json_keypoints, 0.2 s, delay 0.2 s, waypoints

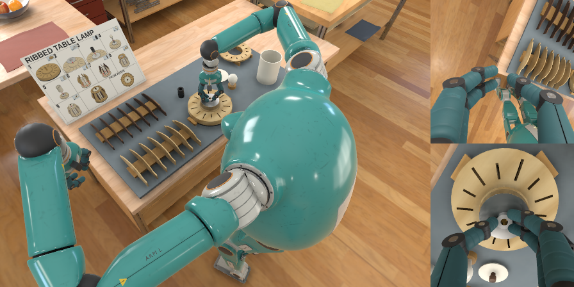R 381 -260 95, -3 0 -100, 85 52 -2, 13, tips 0 -14 145, 12 15 146, -12 16 146. L 428 335 296, 21 -19 -96, 10 -97 22, 12, tips 0 15 146, 12 -14 147, -12 -14 147. Base. Camera -58 484 953, 28 -51 -81, -86 -51 2
{"right": {"points": [384.1, -259.9, 214.6, 367.2, -268.8, 95.0, 395.0, -251.8, 94.2], "thumb": [0.0, -14.5, 145.2], "index": [11.5, 14.9, 146.2], "middle": [-11.5, 15.6, 146.2]}, "left": {"points": [402.1, 357.8, 411.0, 429.4, 318.8, 299.7, 426.1, 350.4, 292.6], "thumb": [0.0, 15.4, 145.5], "index": [11.5, -14.2, 146.6], "middle": [-11.5, -14.2, 146.6]}, "base": [0.0, 0.0, 0.000]}

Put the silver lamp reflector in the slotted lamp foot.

{"right": {"points": [384.0, -260.0, 208.1, 372.4, -265.6, 88.3, 389.5, -255.1, 87.9], "thumb": [0.0, -2.5, 140.2], "index": [11.5, 6.3, 143.4], "middle": [-11.5, 6.0, 142.5]}, "left": {"points": [402.5, 358.2, 411.0, 429.8, 319.5, 299.6, 426.4, 349.7, 292.7], "thumb": [0.0, 15.2, 145.3], "index": [11.5, -14.1, 146.8], "middle": [-11.5, -14.1, 146.8]}, "base": [-0.4, 0.1, 0.000]}
